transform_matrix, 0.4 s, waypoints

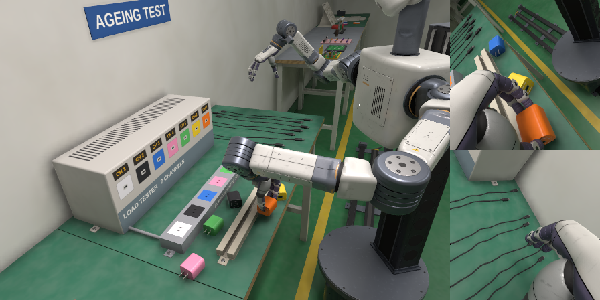R 356 -484 210, 0 0 -100, 100 0 0, 96, tips 15 -12 123, 21 106 124, 4 106 125, -13 107 122, -28 104 102. L 537 197 61, 0 0 -100, 69 72 0, 41, tips 15 -18 124, 23 -74 126, 6 -74 125, -10 -41 57, -22 -41 52. Base. Camera 725 856 608, -10 -87 -49, -99 16 -7
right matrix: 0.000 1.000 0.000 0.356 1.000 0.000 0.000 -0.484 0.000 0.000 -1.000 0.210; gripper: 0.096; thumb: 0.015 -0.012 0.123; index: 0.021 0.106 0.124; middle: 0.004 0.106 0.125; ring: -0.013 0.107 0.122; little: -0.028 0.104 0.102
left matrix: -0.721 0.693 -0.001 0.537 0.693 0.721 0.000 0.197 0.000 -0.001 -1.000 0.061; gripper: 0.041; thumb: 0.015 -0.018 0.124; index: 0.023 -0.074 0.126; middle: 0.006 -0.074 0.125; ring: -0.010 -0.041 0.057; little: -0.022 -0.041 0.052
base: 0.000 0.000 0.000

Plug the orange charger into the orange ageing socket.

left matrix: -0.746 0.666 0.000 0.534 0.666 0.746 0.000 0.118 0.000 0.000 -1.000 0.091; gripper: 0.026; thumb: 0.017 -0.035 0.121; index: 0.023 -0.064 0.124; middle: 0.006 -0.065 0.123; ring: -0.010 -0.043 0.056; little: -0.021 -0.042 0.051
